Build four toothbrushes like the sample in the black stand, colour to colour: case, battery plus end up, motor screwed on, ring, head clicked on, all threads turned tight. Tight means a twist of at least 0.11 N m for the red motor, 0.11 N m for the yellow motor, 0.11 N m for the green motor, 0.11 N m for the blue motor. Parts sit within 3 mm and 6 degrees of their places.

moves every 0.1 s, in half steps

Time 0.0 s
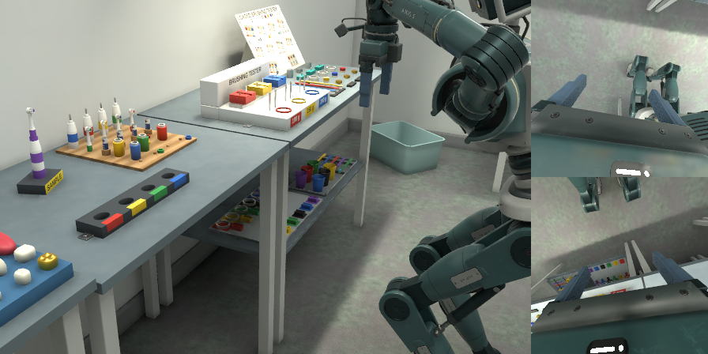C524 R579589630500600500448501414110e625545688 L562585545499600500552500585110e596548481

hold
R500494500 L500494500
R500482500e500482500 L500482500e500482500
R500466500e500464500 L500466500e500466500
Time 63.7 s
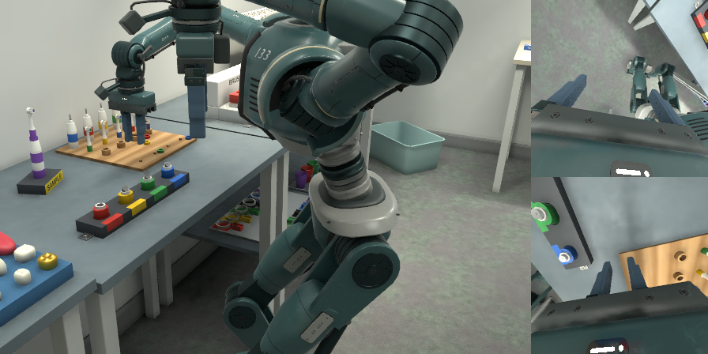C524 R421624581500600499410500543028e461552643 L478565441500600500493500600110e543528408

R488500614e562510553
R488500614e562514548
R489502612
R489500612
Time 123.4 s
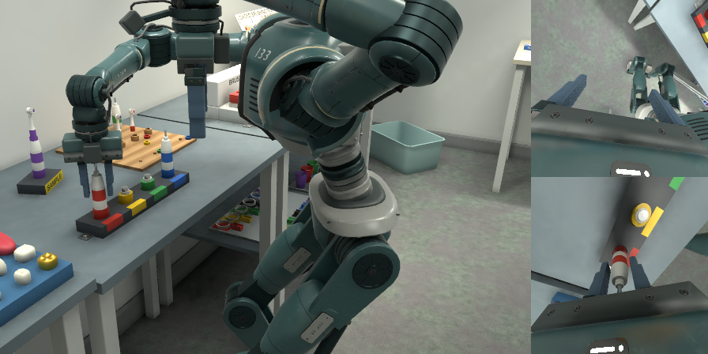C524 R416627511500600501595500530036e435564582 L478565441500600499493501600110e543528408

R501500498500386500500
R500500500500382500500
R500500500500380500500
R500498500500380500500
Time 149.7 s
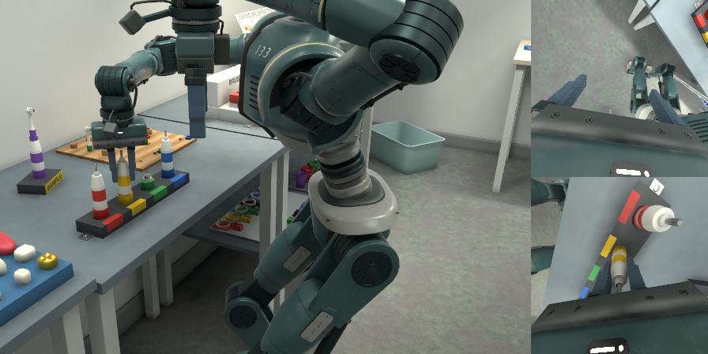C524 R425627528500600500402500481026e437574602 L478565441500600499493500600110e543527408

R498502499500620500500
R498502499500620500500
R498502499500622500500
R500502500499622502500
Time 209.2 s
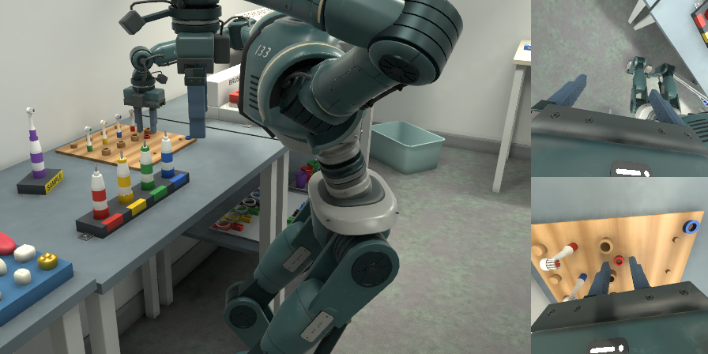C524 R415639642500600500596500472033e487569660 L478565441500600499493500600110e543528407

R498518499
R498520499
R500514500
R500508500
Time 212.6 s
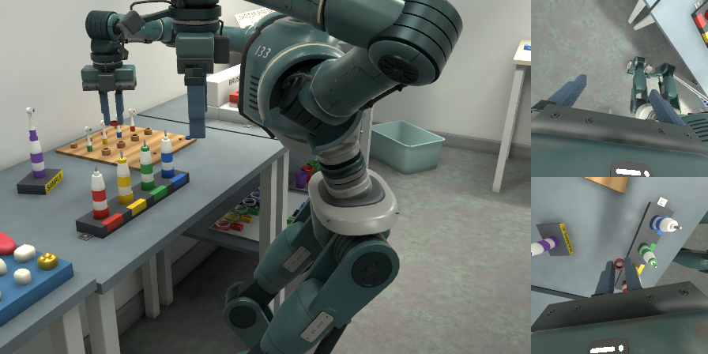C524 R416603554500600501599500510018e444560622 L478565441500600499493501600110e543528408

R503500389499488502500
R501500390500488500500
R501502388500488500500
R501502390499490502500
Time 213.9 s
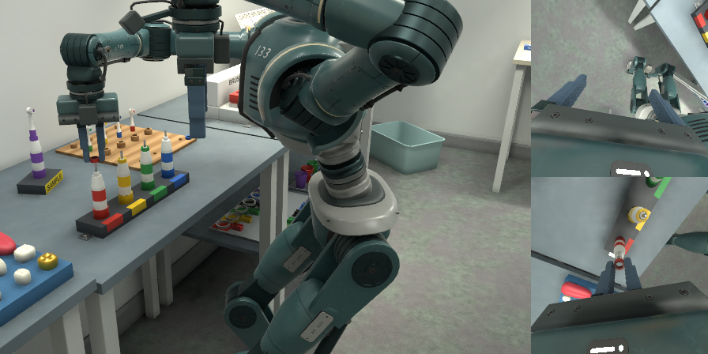C524 R416608510500600500597500525018e435561582 L478565441500600499493500600110e543528408

R499520502
R502524501
R502522501
R500518500
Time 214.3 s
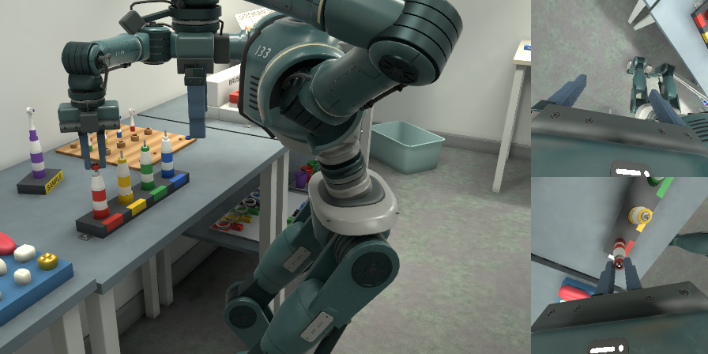C524 R416612510500600500597500525018e435563582 L478565441500600499493500600110e543528408

R500514500
R500508500
hold
hold
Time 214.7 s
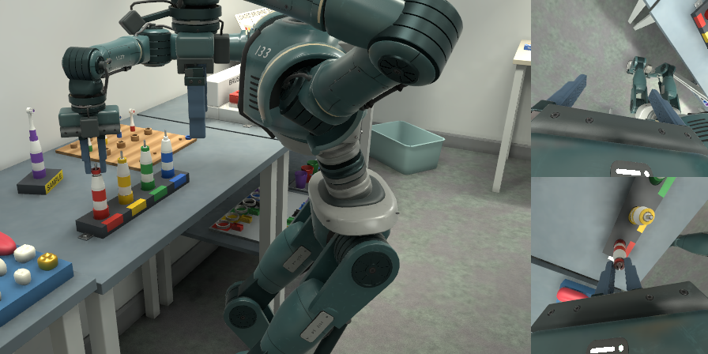C524 R416614510500600500597500525018e435564583 L478565441500600499493500600110e543528408

R500504500
R500508500500500500510
R500508500
hold
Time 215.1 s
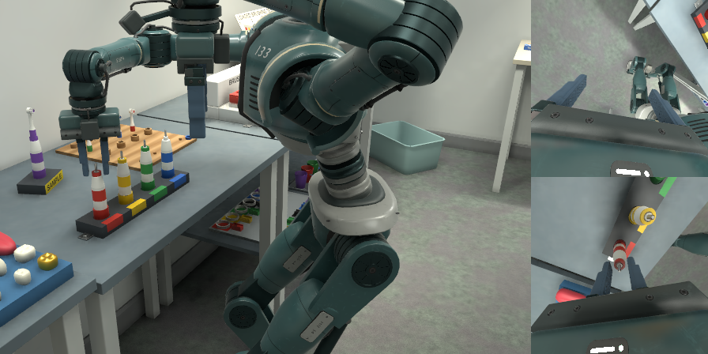C524 R416615510500600500597500525028e435564583 L478565441500600499493500600110e543528408

R500500500
R500496500
R500478500
R500458503
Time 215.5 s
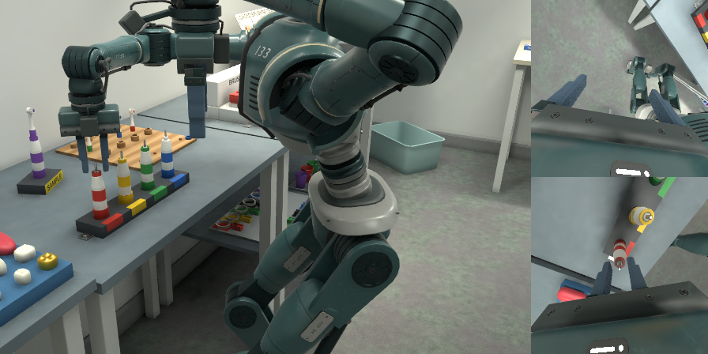C524 R416612510500600500597500525028e435564583 L478565441500600499493500600110e543528408

R505454519500498500500
R509460543500492500500
R516474572500486500500
R521484594500482500500
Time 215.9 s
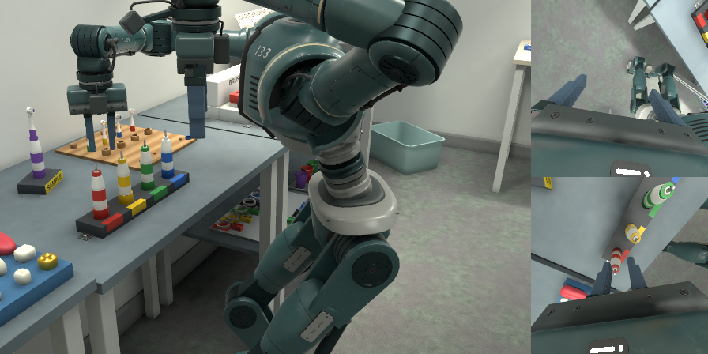C524 R419605522499600500595500532028e436560591 L478565441500600500493500600110e543528408

R522492606500478500500
R524496607500476500500
R524498607501474498500
R522500606501474498500
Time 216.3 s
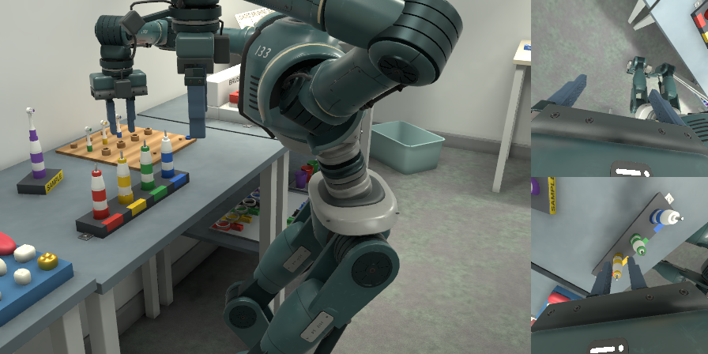C524 R424604542499600500589501546028e440561614 L478565441500600500493500600110e543528407

R522502606501472498500
R524504607501470498505
R524504607501470498500
R522506606500470500500
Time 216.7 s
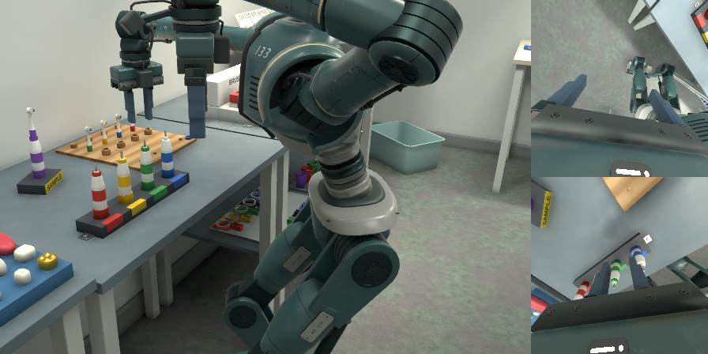C524 R430604568500600500575500566033e452563635 L478565441500600500493500600110e543528407

R522506606500468500500e580504585
R522508606501468498500e585498576
R522510606503468500500
R522514606502470501500
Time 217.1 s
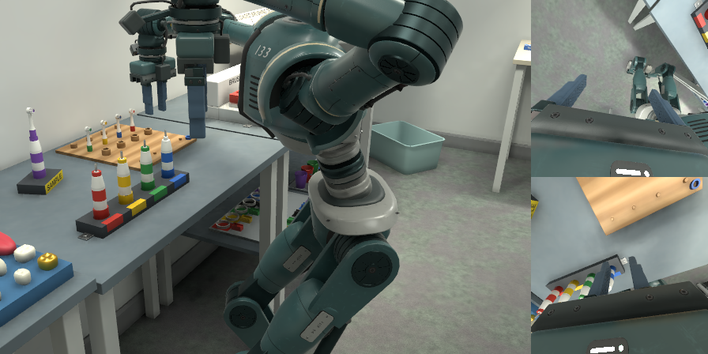C524 R435606590500600500557500582033e471563652 L478565441500600500493500600110e543528407

R522516606500470500500
R522518606501470498500
R524524604501470498500
R522528603500470500500
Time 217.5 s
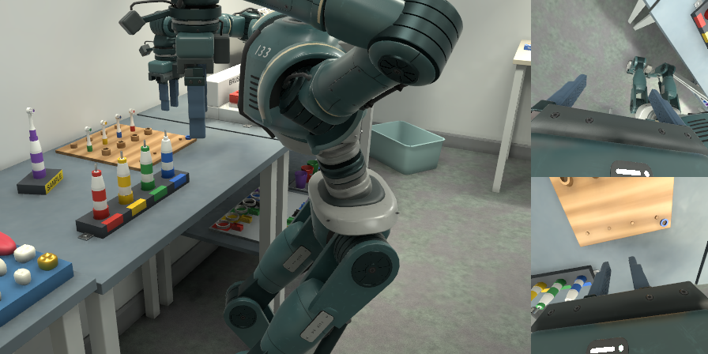C524 R440611613500600499538500592033e493564662 L478565441500600500493500600110e543528407

R522534600502472501500
R522542597503474500500
R521554592501476498500
R517564584500478500500
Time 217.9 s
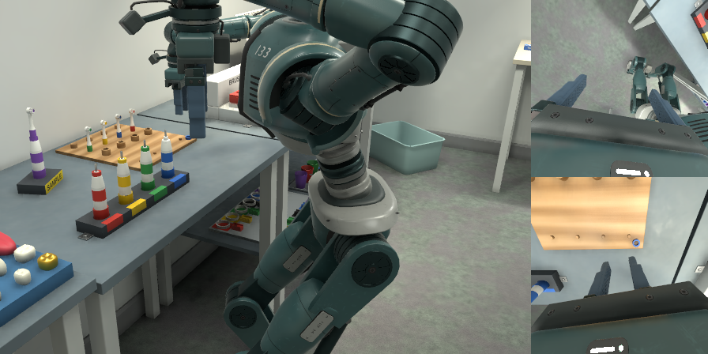C524 R444619631501600499522500597033e510563664 L478565441500600500493500600110e543528407

R514576565502480501500
R510582544502482501500
R505568522e499506502
R501548508e494510501
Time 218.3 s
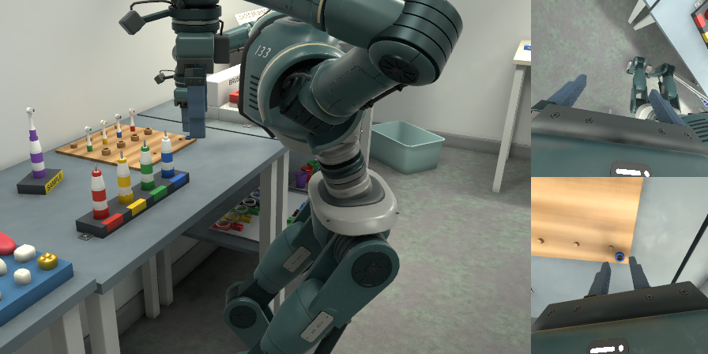C524 R446637641500600500511500599033e515562664 L478565441500600499493500600110e543528407

R499524502500500500500
hold
hold
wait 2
R500510497
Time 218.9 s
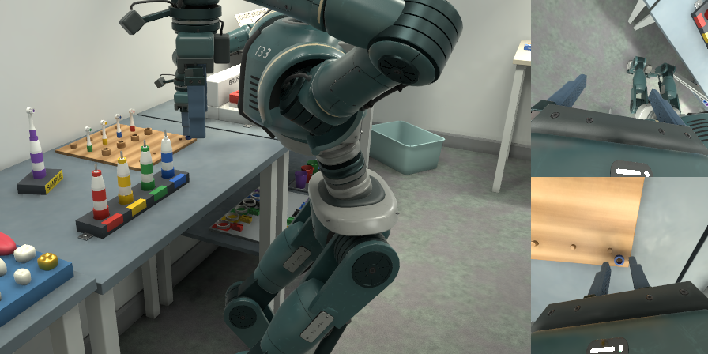C524 R446639641501600500511500599033e514563664 L478565441500600499493501600110e543528408

R501518498
R500520500
R499514502
R500508500
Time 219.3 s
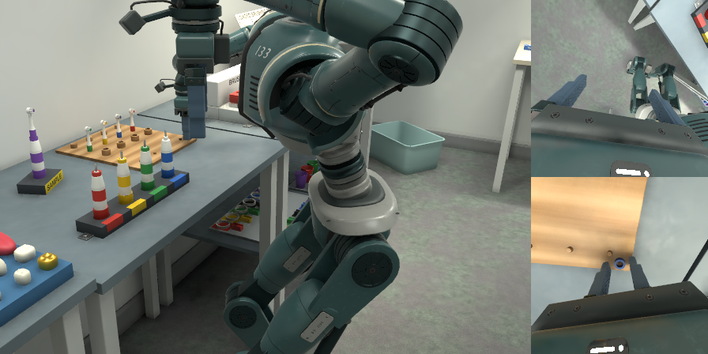C524 R446642641501600500511500599033e513563664 L478565441500600499493501600110e543528408

hold
hold
R500500500500500500480
hold
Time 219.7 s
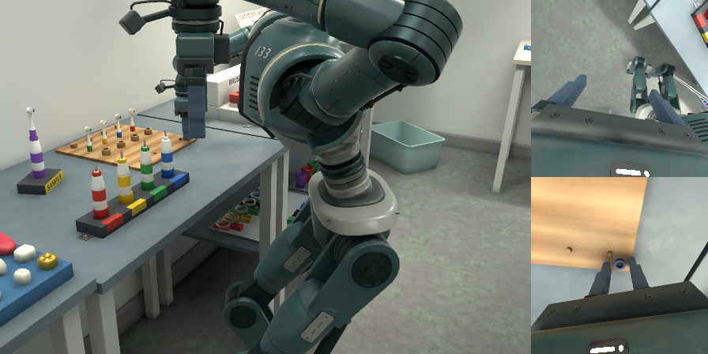C524 R446643641501600500511500599027e513563664 L478565441500600499493501600110e543528408

hold
hold
hold
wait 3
R500476500
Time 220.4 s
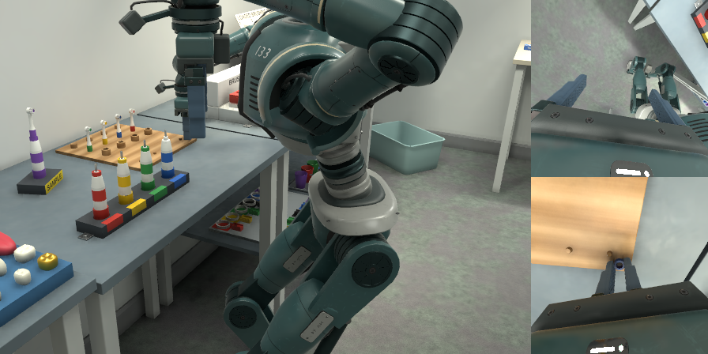C524 R446643641501600500511500599017e513563664 L478565441500600499493500600110e543528408

R500448497
R499422486
R499408473
R500404456
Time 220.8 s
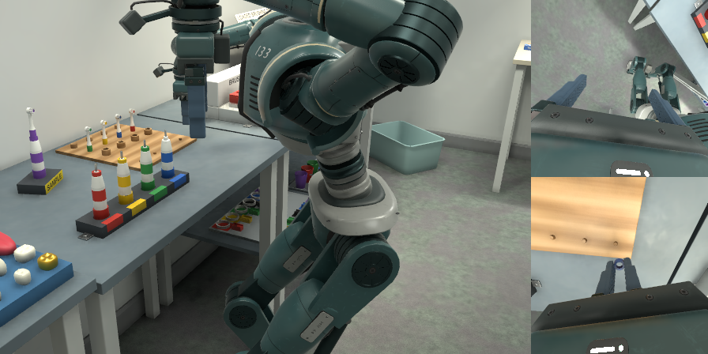C524 R446630639500600500511500599017e515562664 L478565441500600499493501600110e543528408

R499412440
R498424423
R497438412
R496452404
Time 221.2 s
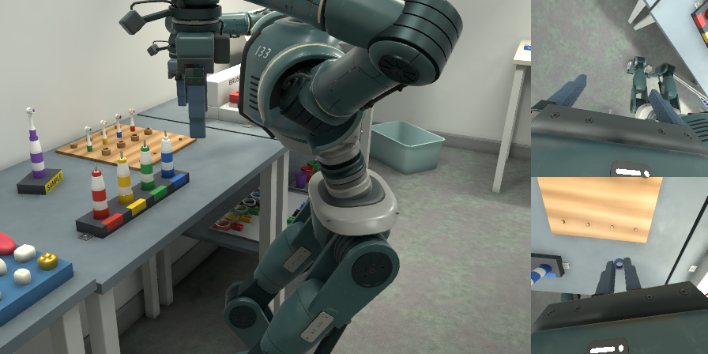C524 R446611623500600500511500599017e507563664 L478565441500600499493501600110e543528408

R495462398
R496472394e407500481
R497480392e402494472 Le500498497
R496488391e399494462
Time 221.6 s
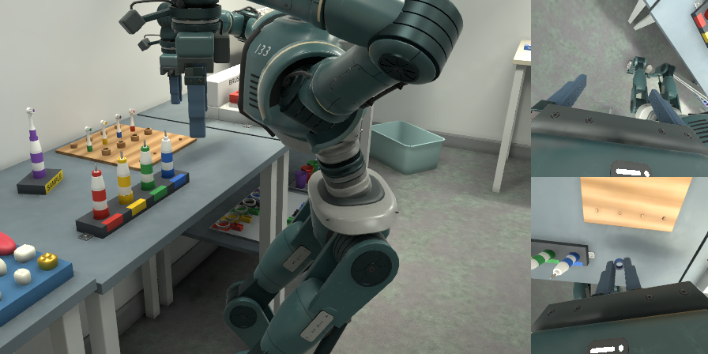C524 R445604603500600500511499599017e487563660 L478565441500600499493501600110e543527407

R496494391
R497498389
R497500392
R497504399
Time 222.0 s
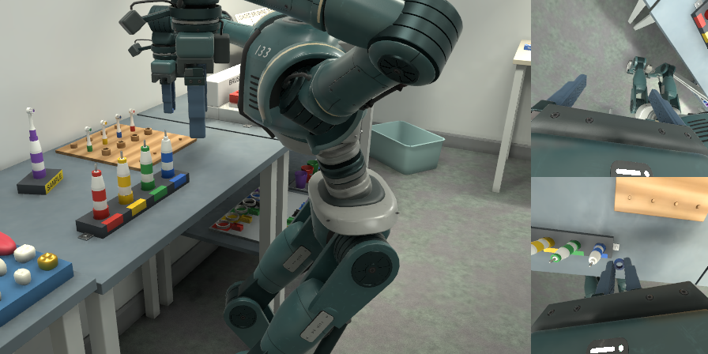C524 R444603580501600501511499599017e464563647 L478565441500600499493501600110e543528407

R497510412
R498520442
R500524474e484506482
R499516494e498500496
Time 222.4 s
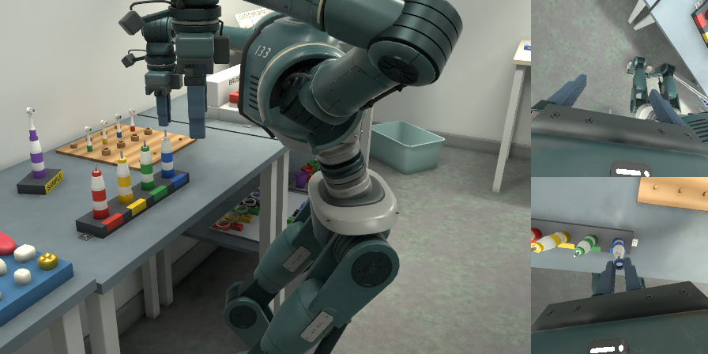C524 R443607564501600501511499599017e454564637 L478565441500600499493501600110e543528407

R500506500
hold
R500500500
R500502500
R500512500
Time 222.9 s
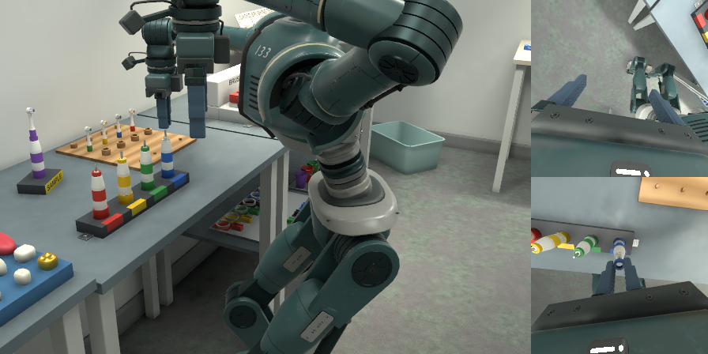C524 R443608564500600500511500599017e454564637 L478565441500600499493500600110e543528407

R500520500
R500522500
R500520500
R500518500
